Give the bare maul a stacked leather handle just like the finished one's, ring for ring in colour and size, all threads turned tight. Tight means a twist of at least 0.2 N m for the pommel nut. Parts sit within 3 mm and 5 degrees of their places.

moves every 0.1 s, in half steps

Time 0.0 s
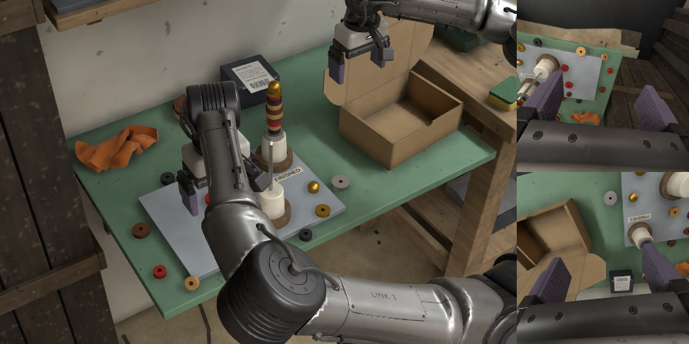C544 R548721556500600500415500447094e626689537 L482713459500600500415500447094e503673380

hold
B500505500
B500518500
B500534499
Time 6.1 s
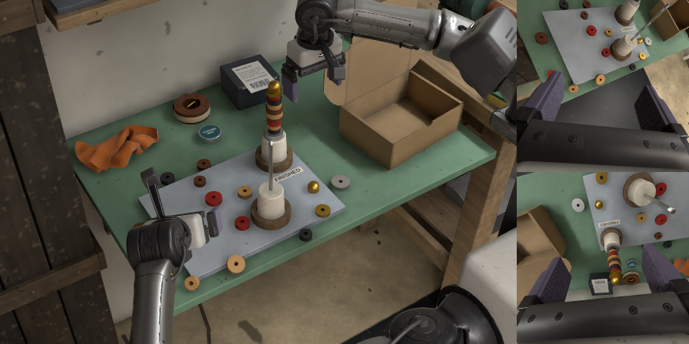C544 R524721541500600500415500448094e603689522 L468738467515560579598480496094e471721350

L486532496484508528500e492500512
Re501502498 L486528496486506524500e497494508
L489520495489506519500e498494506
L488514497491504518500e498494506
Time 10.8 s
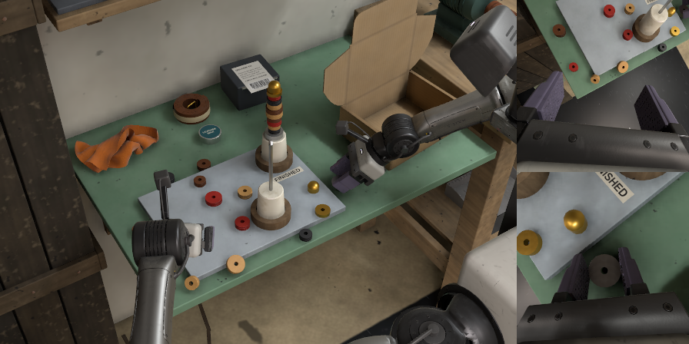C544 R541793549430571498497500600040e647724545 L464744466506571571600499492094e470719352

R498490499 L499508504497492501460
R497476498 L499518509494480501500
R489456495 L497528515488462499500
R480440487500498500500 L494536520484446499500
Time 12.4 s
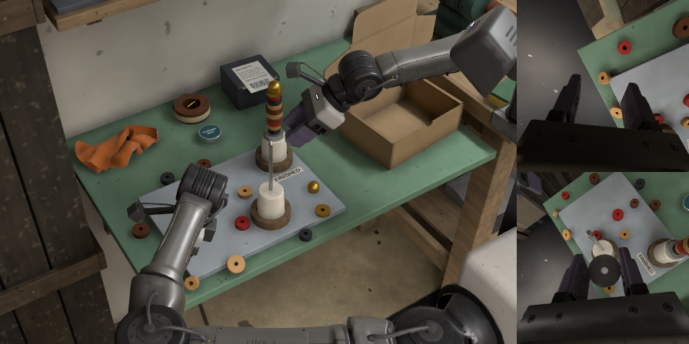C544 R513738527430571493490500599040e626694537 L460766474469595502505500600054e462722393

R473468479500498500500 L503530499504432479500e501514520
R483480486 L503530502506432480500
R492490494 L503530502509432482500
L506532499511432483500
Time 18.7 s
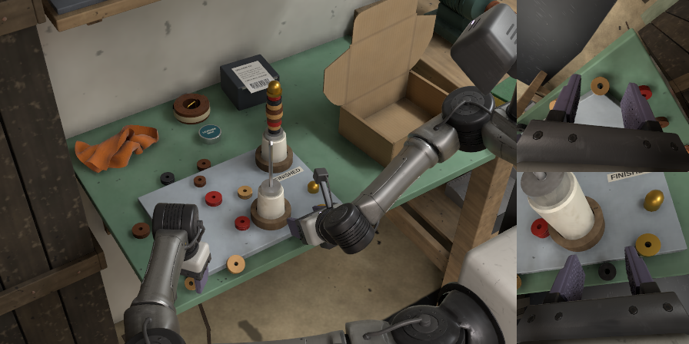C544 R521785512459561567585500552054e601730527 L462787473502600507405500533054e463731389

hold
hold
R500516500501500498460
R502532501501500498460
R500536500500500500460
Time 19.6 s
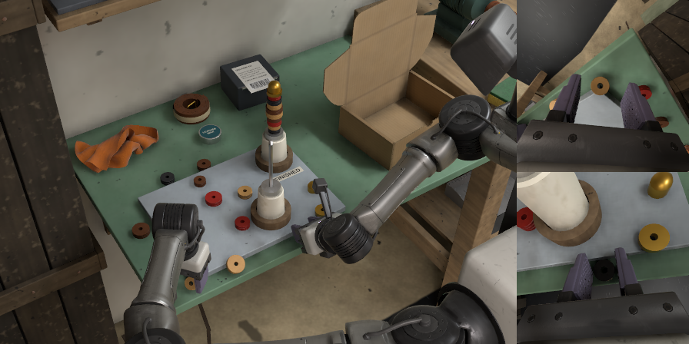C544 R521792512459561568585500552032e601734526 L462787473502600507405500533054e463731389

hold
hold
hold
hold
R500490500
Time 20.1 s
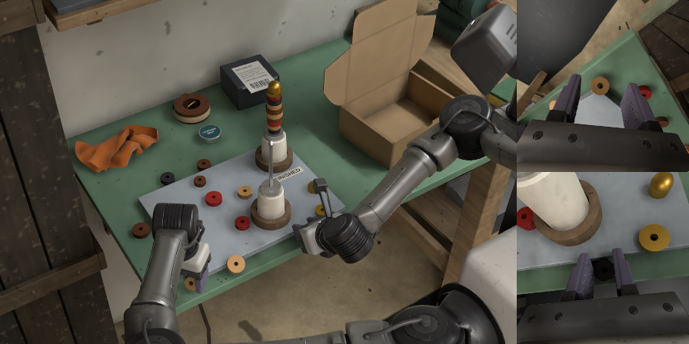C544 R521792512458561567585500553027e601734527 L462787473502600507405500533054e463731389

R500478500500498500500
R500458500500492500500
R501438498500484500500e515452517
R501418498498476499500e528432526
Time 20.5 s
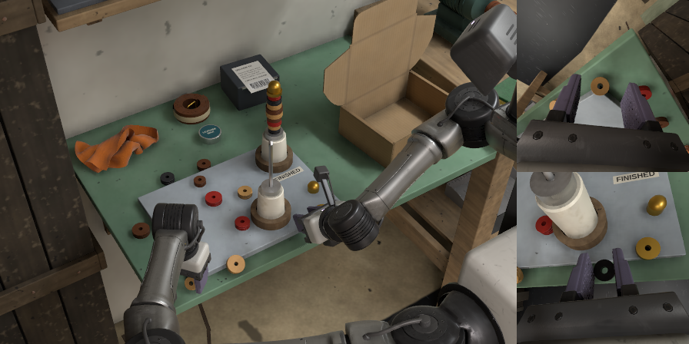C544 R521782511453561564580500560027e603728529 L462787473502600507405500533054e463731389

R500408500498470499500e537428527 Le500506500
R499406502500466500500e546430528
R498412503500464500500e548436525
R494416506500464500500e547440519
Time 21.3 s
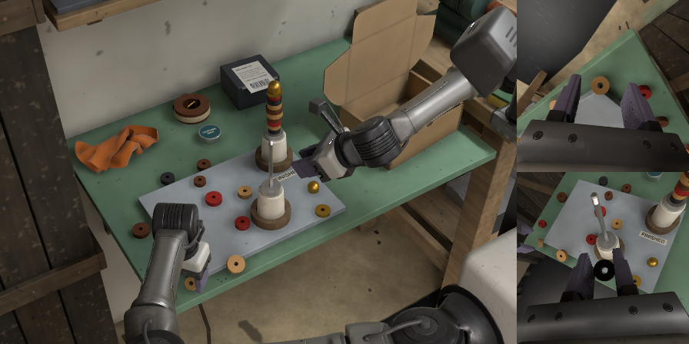C544 R517745515428562532540500591027e621702537 L462787473502600507405500533054e463732388

R465420527499468502500
R461434527500474500500
R460452524500482500500
R467474517500490500500
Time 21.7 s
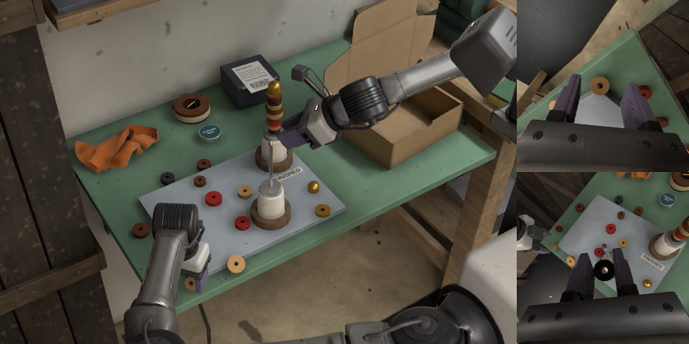C544 R509732520424562519525500597027e623694535 L462787473502600507405500533054e463731388

R478488512502496501500
R489498505
hold
hold
R500500500
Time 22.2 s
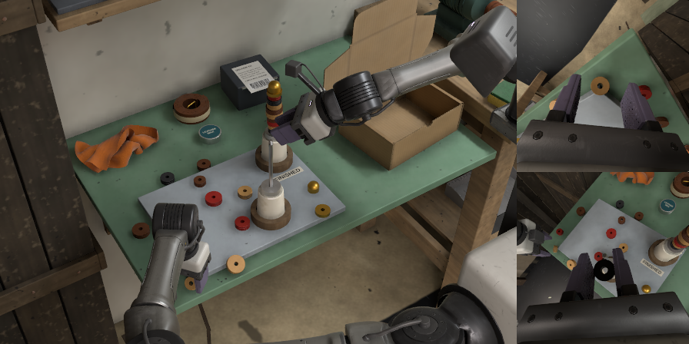C544 R507732521423561519524500597027e621694535 L462787473502600507405500533054e463731388

R497500501
R489500502
R482500505
R477502506
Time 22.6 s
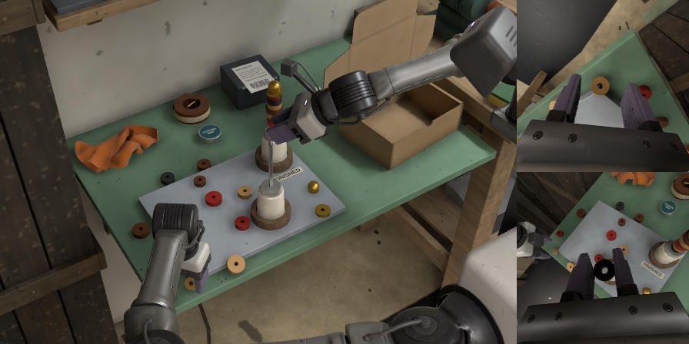C544 R505732522423562519524500597027e619695534 L462787473502600507405500533054e463731388

R477502506
R482504505
R491508503
R497514501
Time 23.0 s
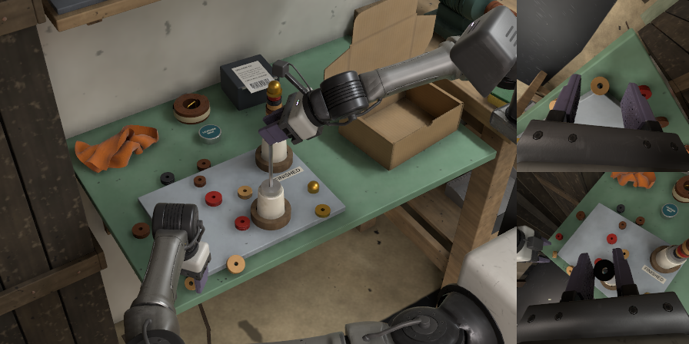C544 R501733523423562519524500597027e616696533 L462787473502600507405500533054e463731388

R500518500e497504501
R500524500e497506501
R500526500
R501518498
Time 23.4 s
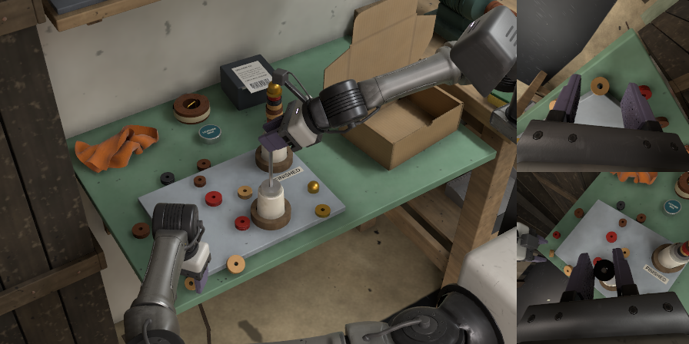C544 R501738523423562519524500597027e615698533 L462787473502600507405500533054e463731388

hold
hold
R500508500
R500520500
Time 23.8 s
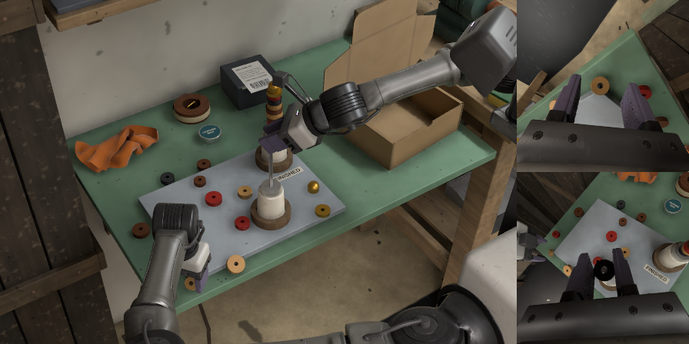C544 R501739523423561519524500597027e615698533 L462787473502600507405500533054e463731388

R500538500
R500554500
R500572500
R500582500e494552506
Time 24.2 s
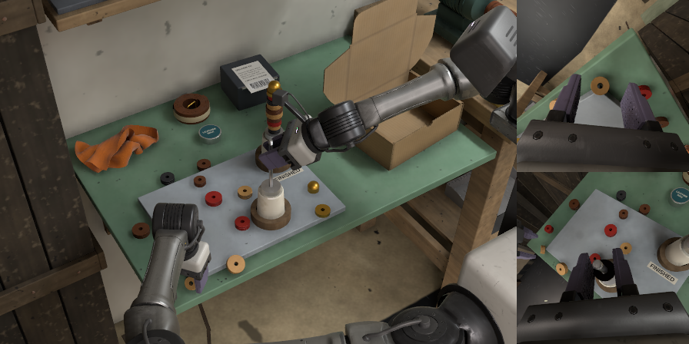C544 R501752523424562519524500597027e614706535 L462787473502600507405500533054e463731388

R500578500e493546503
R500566500
R502548501
R500532500
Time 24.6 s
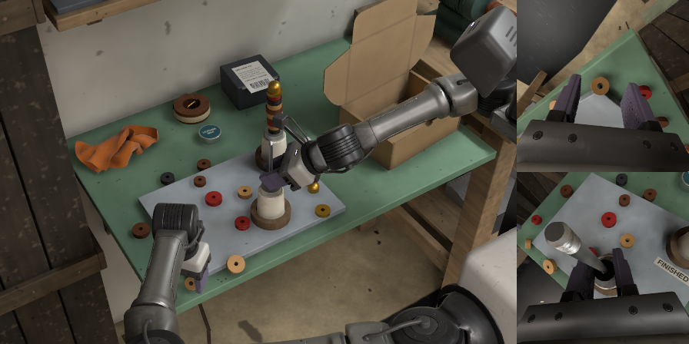C544 R502764523423561519524500597027e613715535 L462787473502600507405500533054e463731388

R500514500
hold
hold
R500500500500498500513 L503518499501500498460
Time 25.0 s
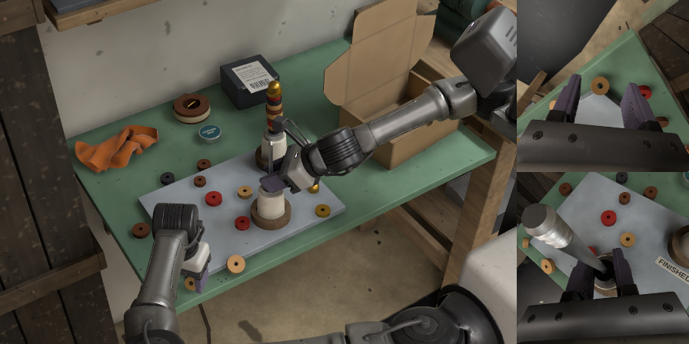C544 R502766523423561519524500597027e613717535 L462787473502600507405500533054e463731388

L503534499501498498460
L503538499500498500460
L502528501
L500516500
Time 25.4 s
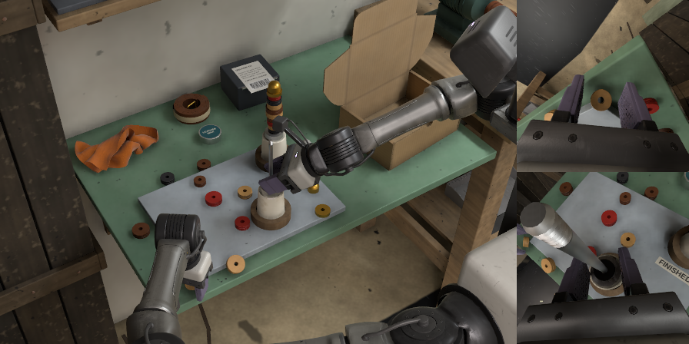C544 R502766523423561518523500597040e613717535 L463794473503600507405500532047e463734389

L500504500502502501460
L500500500502502501462
L500500500500500500500
hold
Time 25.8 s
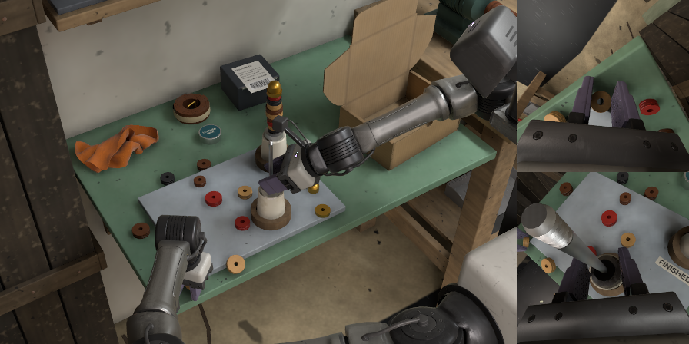C544 R502766523423561518523500597040e613717535 L463794473502600508405500532026e463734389

hold
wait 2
R507494500 L500488500499504502500
R517492499498500499500 L501476498496510502500
R535492502499496497500 L512458508493522503500e497480515
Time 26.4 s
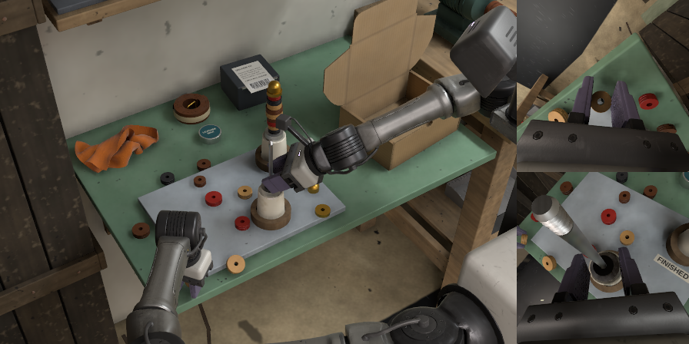C544 R504765523423562518523500597040e615716536 L463791473502600506407499537026e463733389

R550496507499492494500 L523444520488534504500e497474537
R567508518498488492500 L535434533484550509500
R577520529498484489500e565474522 L541432539481560514500
R580532534498482489500e563472518 L540436541481566518500
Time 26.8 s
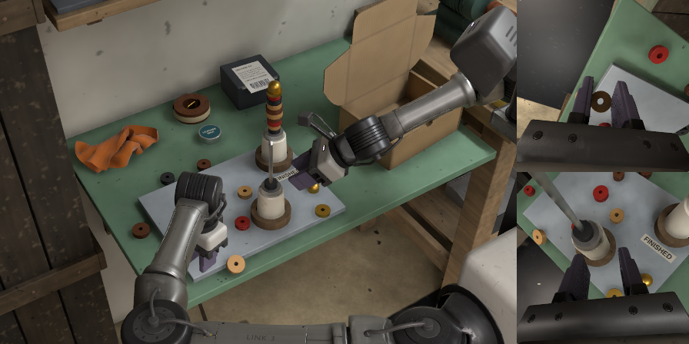C544 R519767527426567510513500599040e627712540 L470777480494600495428499569026e463728399

R573530534499484490500e560470514 L537442542482568519500
R564528531498486492500 L535444541484568521500
R549520523499490494500 L535448538488566521500
R533514515 L536450536492566523500
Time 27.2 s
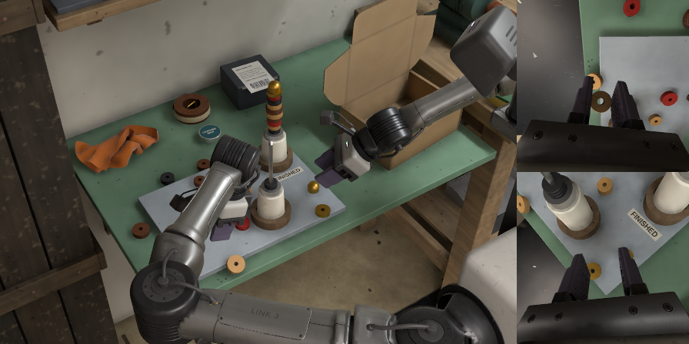C544 R530772533429570503505500600040e637708543 L477767487477597492464499593026e465722412

R521508509499498497500 L538450537493568524500
R509506504 L537448539498568525500
L537448539501568524500e509462523
L539450538505566525500
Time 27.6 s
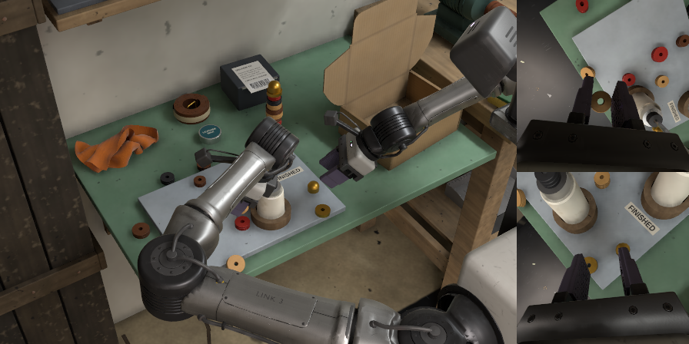C544 R533773534430571503504500600040e640708543 L485756495459591506514500599026e467715419

L542448538508566524500
L544446542510568521500
L545444544513568521500
L547444553516568520500
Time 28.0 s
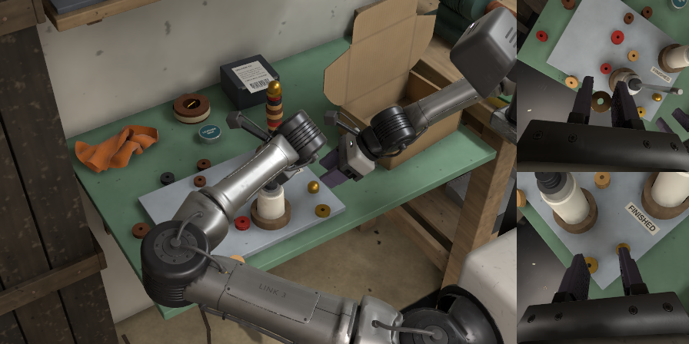C544 R533773534430571503504500600040e640708543 L496743505454580539564500577026e468709421

L548444558517566518500e504478505
L541450561516554513500
L532460557513540509500
L519476544509526504500
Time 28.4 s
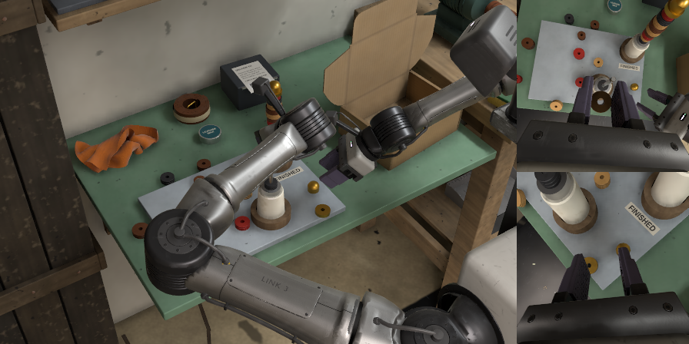C544 R533773534430571503504500600040e639708543 L504733517466571561587501549026e469706424

L512488529506514502500
L503496514502506501500
L502498504500502500500
hold
L500500500
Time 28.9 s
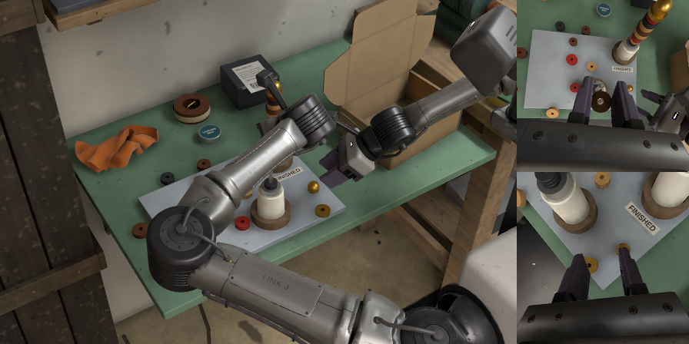C544 R533773534430571503504500600040e639708543 L505732520468570563589500545026e470706426

L499500502
L494500508
L492500516498500499500
L490500522497500498500
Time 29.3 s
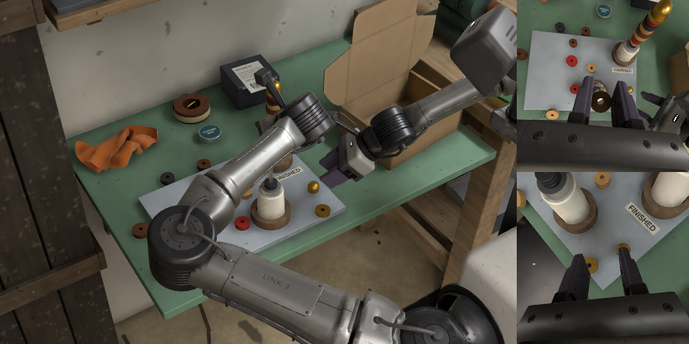C544 R533773534430571503504500600040e639708543 L504732522468571563589500545026e470706427

L492502523
L494504516
L497506508
L498512503
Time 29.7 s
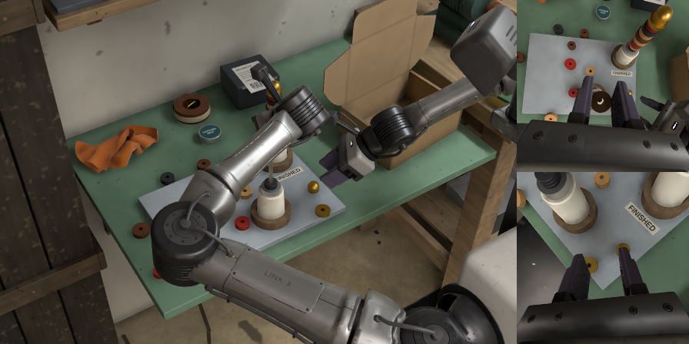C544 R533773534430571503504500600040e639708543 L502733525469572562589500545026e471707429

L499520502498500499500
L500526500
L501526498
L501516498e500502500
